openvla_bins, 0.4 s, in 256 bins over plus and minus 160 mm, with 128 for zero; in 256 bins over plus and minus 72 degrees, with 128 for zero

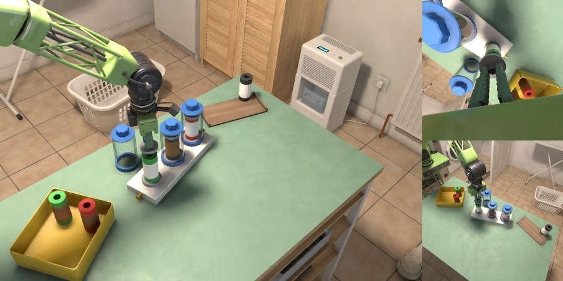R -177 13 1238, -1 72 69, 30 66 -68, 15. Base. Camera 1054, 3 -72 -69

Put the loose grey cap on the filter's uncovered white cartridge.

124 140 138 133 140 116 0 128 128 128
